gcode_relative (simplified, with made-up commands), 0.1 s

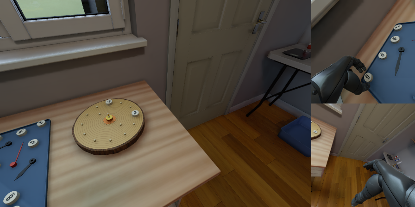R 299 -377 362, 1 0 -100, 100 0 1, 96, tips 15 -12 123, 21 106 124, 4 106 125, -13 107 122, -28 104 102. L 427 731 38, 0 0 -100, -100 -8 0, 38, tips 15 -21 125, 23 -73 126, 6 -73 125, -10 -41 66, -22 -39 60. Base. Head 3 29. Camera 184 6 465, 76 4 -65, 5 -100 -1

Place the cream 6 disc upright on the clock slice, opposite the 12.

T2 G91 G1 X0.5 Y-0.4 Z0.2 A0.0 B0.0 C0.0 S37.6
